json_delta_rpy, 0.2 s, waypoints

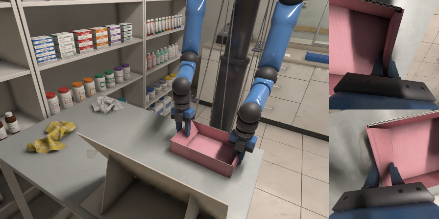R 505 -38 869, 1 15 -99, 5 99 15, 32. L 516 213 842, 0 1 -100, 4 100 1, 13. Base. Camera 1242 257 1439, -76 -41 -50, -50 87 4

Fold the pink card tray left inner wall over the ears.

{"right": {"position": {"x": 0.6, "y": 1.1, "z": -8.3}, "rotation": {"roll": 0.0, "pitch": 0.4, "yaw": 0.2}, "grip": 0.31}, "left": {"position": {"x": 0.7, "y": -0.7, "z": -1.3}, "rotation": {"roll": 0.3, "pitch": -0.2, "yaw": -0.2}, "grip": 0.00}, "base": {"forward": -0.4, "left": 0.5, "turn_left": 0.0}}
